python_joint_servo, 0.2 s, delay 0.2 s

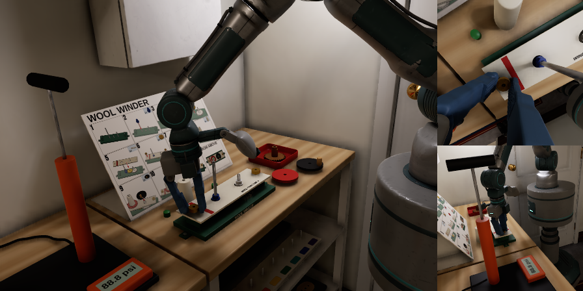R joints -43 44 93 -1 49 -94, 449 382 64, -8 -9 -99, -67 -74 12, 24. Torso joints 150. Base. Camera -129 870 517, 66 -65 -37, -71 -70 -6
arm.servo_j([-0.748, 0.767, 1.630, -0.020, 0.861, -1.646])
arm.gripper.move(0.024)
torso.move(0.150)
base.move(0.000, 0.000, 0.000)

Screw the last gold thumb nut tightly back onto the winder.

arm.servo_j([-0.716, 0.759, 1.649, 0.132, 0.813, -0.801])
arm.gripper.move(0.009)
